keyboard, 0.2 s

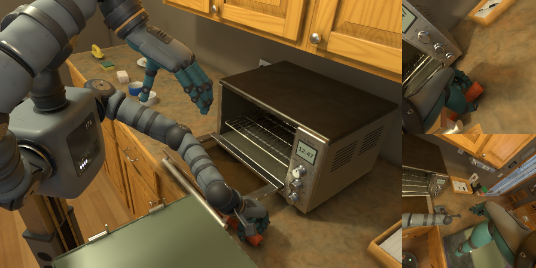R -48 247 478, 0 100 0, 98 0 -19, 96, tips 15 -12 123, 21 106 124, 4 106 125, -13 107 122, -28 104 102. L 143 689 523, 1 100 2, -87 2 -49, 44, tips 15 -17 124, 21 -76 126, 4 -75 125, -12 -76 122, -27 -85 109. Camera 1633, 0 56 83, 100 0 0

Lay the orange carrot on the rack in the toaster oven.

L> f8 w1 x9 thumb 0 -2 0 index 0 4 0 middle 0 3 0 ring 0 3 0 little 0 -3 0
